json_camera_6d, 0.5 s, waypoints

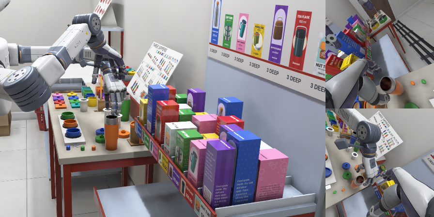R -204 -109 1364, -5 95 30, 59 -21 78, 96, tips 15 -12 123, 21 106 124, 4 106 125, -13 107 122, -28 104 102. L -204 0 1496, -6 95 30, -48 -29 83, 66, tips 15 -6 124, 23 -87 126, 6 -87 126, -10 -40 66, -21 -39 60. Base. Camera 1471, 5 -95 -29
{"right": {"position": [-0.204, -0.109, 1.364], "rotation": [-0.804, -0.212, 0.555, 0.593, -0.211, 0.777], "gripper": 0.096, "thumb": [0.015, -0.012, 0.123], "index": [0.021, 0.106, 0.124], "middle": [0.004, 0.106, 0.125], "ring": [-0.013, 0.107, 0.122], "little": [-0.028, 0.104, 0.102]}, "left": {"position": [-0.204, 0.000, 1.496], "rotation": [-0.875, 0.095, -0.475, -0.481, -0.286, 0.829], "gripper": 0.066, "thumb": [0.015, -0.006, 0.124], "index": [0.023, -0.087, 0.126], "middle": [0.006, -0.087, 0.126], "ring": [-0.010, -0.040, 0.066], "little": [-0.021, -0.039, 0.060]}, "base": [0.000, 0.000, 0.000]}

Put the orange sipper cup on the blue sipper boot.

{"right": {"position": [-0.204, -0.110, 1.364], "rotation": [-0.804, -0.212, 0.555, 0.592, -0.212, 0.777], "gripper": 0.096, "thumb": [0.015, -0.012, 0.123], "index": [0.021, 0.106, 0.124], "middle": [0.004, 0.106, 0.125], "ring": [-0.013, 0.107, 0.122], "little": [-0.028, 0.104, 0.102]}, "left": {"position": [-0.202, 0.009, 1.498], "rotation": [-0.875, 0.099, -0.473, -0.481, -0.280, 0.831], "gripper": 0.065, "thumb": [0.015, -0.006, 0.124], "index": [0.024, -0.087, 0.126], "middle": [0.006, -0.087, 0.126], "ring": [-0.010, -0.040, 0.065], "little": [-0.021, -0.040, 0.060]}, "base": [0.000, 0.000, 0.000]}
